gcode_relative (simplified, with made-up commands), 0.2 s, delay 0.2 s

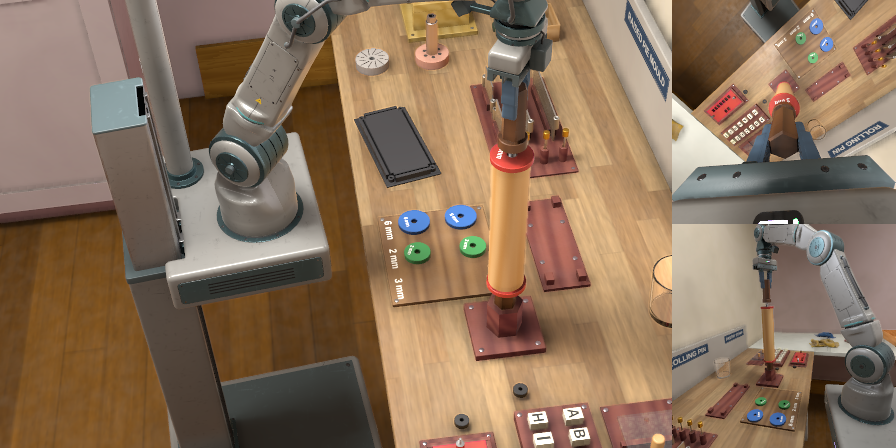R 446 -311 518, 0 0 -100, 63 78 0, 31. Base. Camera 26 -1505 1520, 8 71 -70, 98 -19 -8

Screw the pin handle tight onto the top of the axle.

G91 G1 X-0.1 Y0.0 Z-4.5 A0.0 B0.0 C0.0 S0.0
